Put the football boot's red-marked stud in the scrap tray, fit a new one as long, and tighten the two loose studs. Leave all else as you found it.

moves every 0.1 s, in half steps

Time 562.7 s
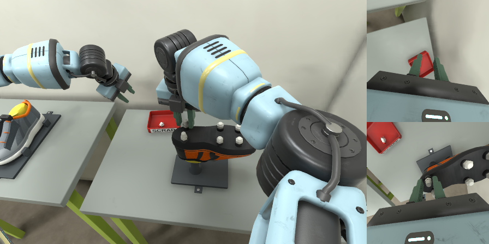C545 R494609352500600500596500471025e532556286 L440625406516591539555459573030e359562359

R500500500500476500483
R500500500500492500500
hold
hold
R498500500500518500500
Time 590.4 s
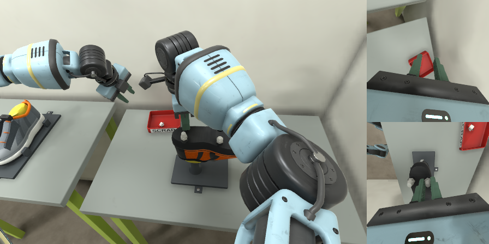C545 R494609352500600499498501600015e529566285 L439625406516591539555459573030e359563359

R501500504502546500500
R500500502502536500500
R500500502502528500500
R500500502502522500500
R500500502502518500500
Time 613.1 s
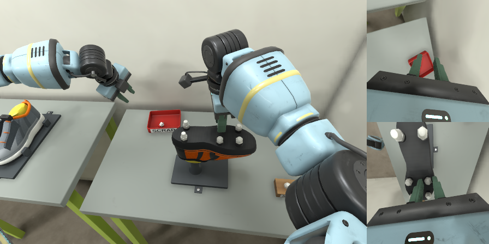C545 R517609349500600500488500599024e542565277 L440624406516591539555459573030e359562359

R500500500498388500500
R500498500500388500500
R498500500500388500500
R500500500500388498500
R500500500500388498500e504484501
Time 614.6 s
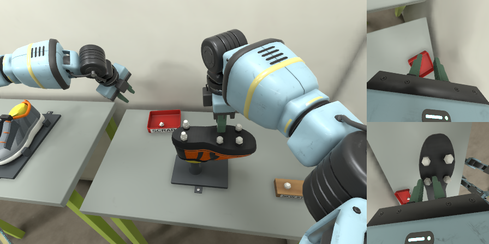C545 R517609349501600500503500400024e544557277 L440624406516591539555459573030e359562359

R500500500500476500484
hold
R500500500
hold
R500500500500518500500
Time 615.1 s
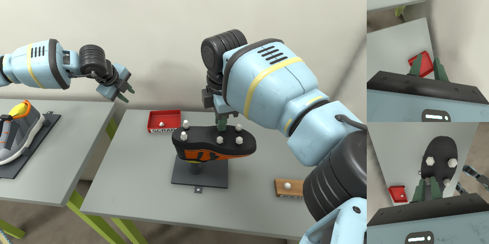C545 R517609349500600501514500401015e544557277 L440624406516591539555459573030e359562359

R500500498500562500500e500498500
R500500498500600502500
R500500500500614502500
R500500500500616502500e498506502
R500500500500618502500
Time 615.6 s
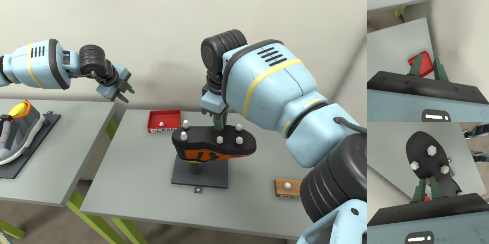C545 R517609349501600500435501424015e544558277 L440625406516591539555459573030e359562359

R500500500500618502500
R500500500500616502500
R500500500500616502500e498506500
R500500500500616502500
R500500500500618502500
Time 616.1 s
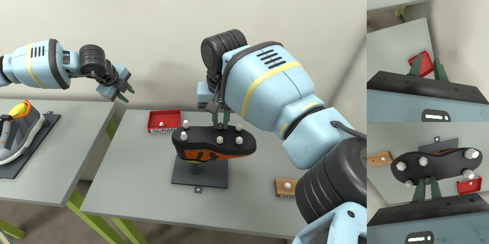C545 R517609349500600500403501522015e543560277 L440624406516591539555459573030e359562359

R500500500500618502500
R500500500502616502500e500510498
R500500500502616502500
R500500500500616502500
R500500500500618502500
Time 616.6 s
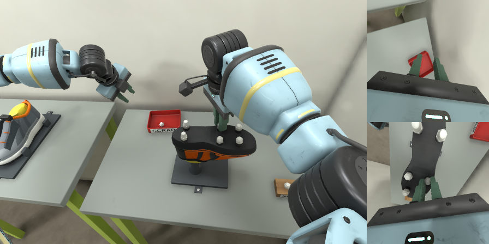C545 R517609349500600500475500597015e542564277 L440624406516591539555459573030e359562359

R500500500500608500500e498510498
R500500500500586500500
R500500500500564500500
R500500500500550500500
R500500500500538502500
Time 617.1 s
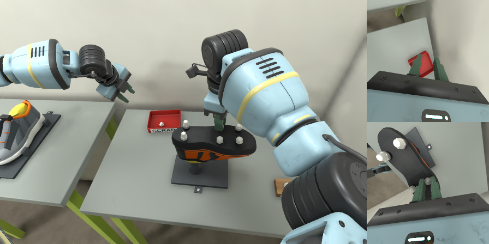C545 R517609349500600500548500588015e541567277 L440624406516591539555459573030e359562359

R500500500500528500500
R500500500500522500500
R500500500500514500500
R500500500500508500500
R500500500500506500500
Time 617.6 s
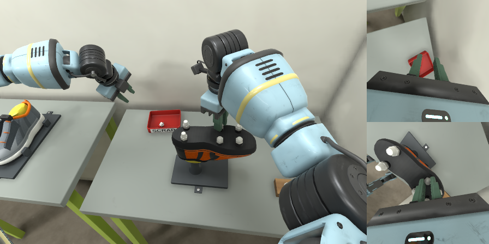C545 R517609349500600500562500578015e541568277 L440624406516591539555459573030e359562359

R500500500500506500500
hold
R500500500500504500500
R500500500500506500500
R500500500500508500500
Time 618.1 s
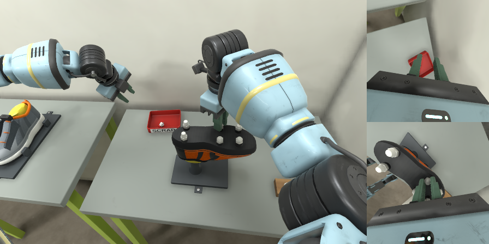C545 R517609349500600500565500576015e540568277 L440624406516591539555459573030e359562359

R500500500500498500500
hold
hold
R500500500500500500500
hold
R500500500500500500515
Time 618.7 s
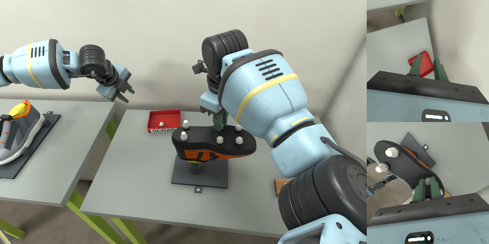C545 R517609349500600500564500577015e540568277 L440625406516591539555459573030e359562359

hold
hold
hold
R500498500500490500500
R500490500500468500500
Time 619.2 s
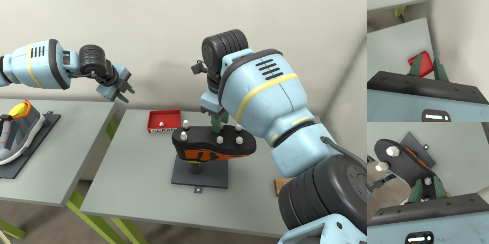C545 R517609349500600500559500580030e541568277 L440625406516591539555459573030e359562359

R500482500500442500500
R500476500500418500500
R502476498500404500500
R503478495500398500500e512474498
R505486493500396500500e513476496
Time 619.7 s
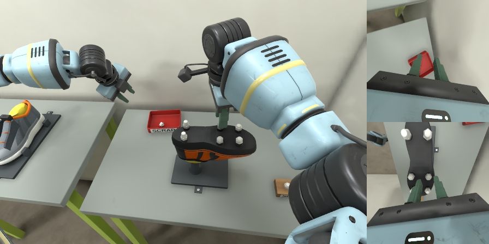C545 R517603348500600500482500598030e542562278 L440624406516591539555459573030e359562359

R507490491500394500500e515482493
R508498488500394498500e517490491
R510498488500394500500e516492489
R510500486500394500500e516492487
R512498488500396500500e516490487
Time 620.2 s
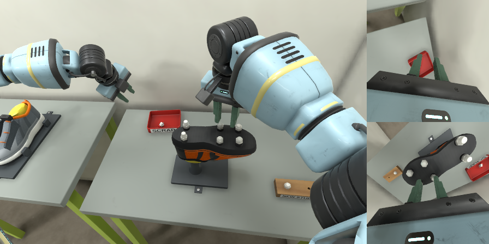C545 R520602345500600500408500538030e547559275 L440624406516590539555458573030e359562359

R510500486500396498500
R510500486500396498500
R510500488500394500500
R512500488498394500500
R510500486500396498500
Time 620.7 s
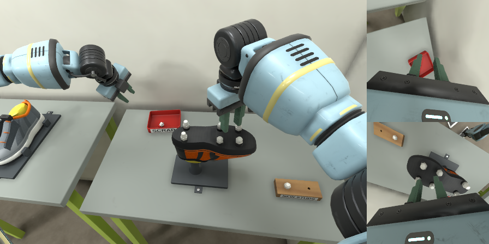C545 R523602342500600500417500444030e551558272 L440624406516591539555459573030e359562359

R510500486500396498500e516488487
R510502486500396500500e516488487
R510500486500394500500e514490487
R512500486500400500500
R512500486500410500500
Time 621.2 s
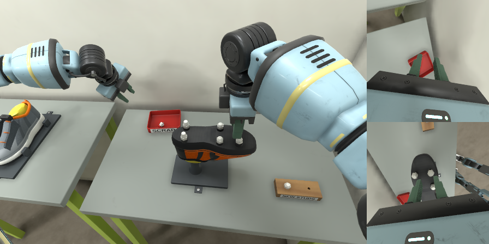C545 R525602338500600500497500400030e555555268 L440624406516590539555459573030e359562359

R512500486500424498500
R510500488500440498500
R507500491500458500500
R503500495498480500500
hold
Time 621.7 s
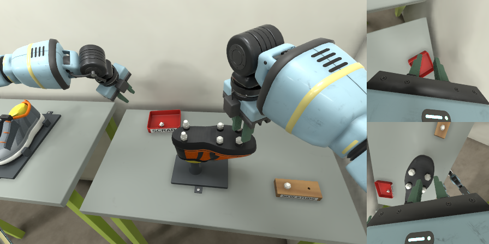C545 R527602335500600500537500407030e557555265 L440624406516591539555459573030e359562359

R500500500500500500500
hold
hold
hold
R498516502500502500494
R498530502
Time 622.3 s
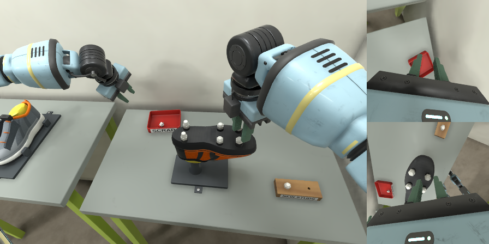C545 R527603335500600500536500407024e557556265 L440624406516590539555459573030e359562359

R498532500
R500520500
R500512500
R500506500500500500484
hold
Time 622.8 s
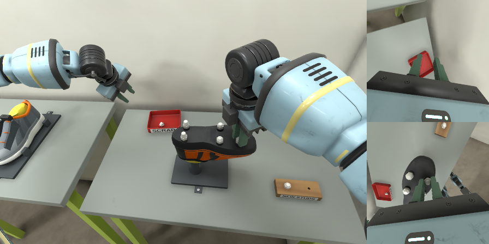C545 R527609335500600500536500407016e557558265 L440624406516591539555459573030e359562359

hold
hold
R500500500500508500500
R500500500500548500500
R500500500500592500500e500502500
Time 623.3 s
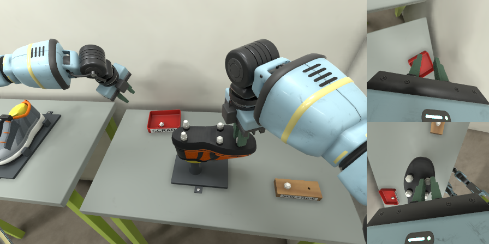C545 R527609335500600500512500401015e557559265 L440625406516591539555459573030e359562359

R500500500500614500500
R500500500500618500500
R500500500500618500500
R500500500502616500500e498508500
R500500500502616502500
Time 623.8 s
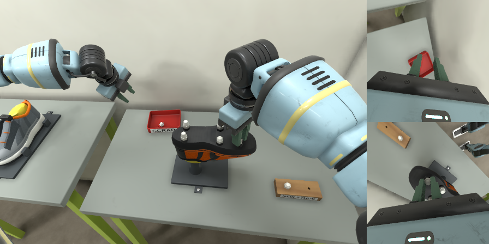C545 R527609335500600500418500443015e556561265 L440624406516591539555459573030e359563359

R500500500500618502500
R500500500500618502500
R500500500500616500500e498508500
R500500502500616500500
R500500502500618502500
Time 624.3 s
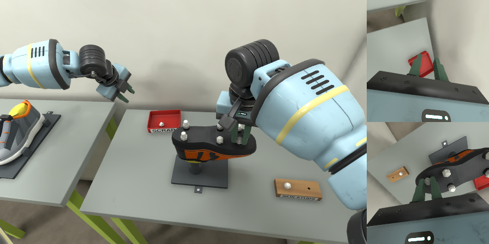C545 R527609335500600499412500547015e555564265 L440624406516591539555459573030e359563359

R500500502502618502500
R500500500502618500500e496512499
R500500500500618500500
R500500502502618502500
R500500502502616502500
